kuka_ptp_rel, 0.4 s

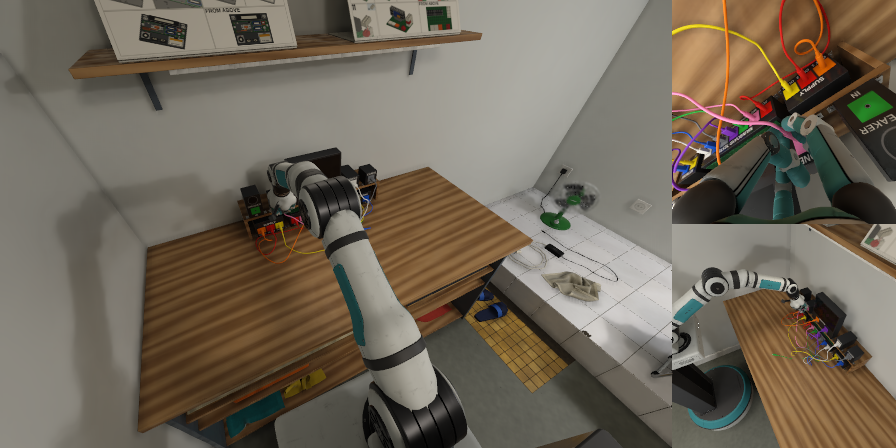R joints -2 54 62 -1 41 3, 849 21 152, 39 0 -92, 92 -1 39, 25, tips 0 28 99, 8 -2 146, 11 12 147, -11 13 147, -10 -1 148. Torso joints 683. Base. Camera 20 153 835, 67 -30 -68, -41 -91 0

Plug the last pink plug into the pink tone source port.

PTP_REL {A1 0.04, A2 0.29, A3 -0.61, A4 0.03, A5 0.33, A6 -0.06}
GRIP(10.5)
